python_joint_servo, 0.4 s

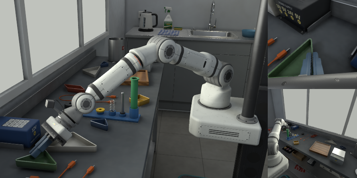R joints -49 62 58 19 6 160, 640 679 37, 51 64 -58, 78 -62 0, 3. Torso joints 444. Base. Camera 151 1356 546, 22 -91 -34, -97 -24 2
arm.servo_j([-0.855, 1.081, 1.010, 0.332, 0.106, 2.789])
arm.gripper.move(0.003)
torso.move(0.444)
base.move(0.000, 0.000, 0.000)

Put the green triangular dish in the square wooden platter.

arm.servo_j([-0.851, 0.936, 1.112, 0.604, 0.054, 2.563])
arm.gripper.move(0.000)
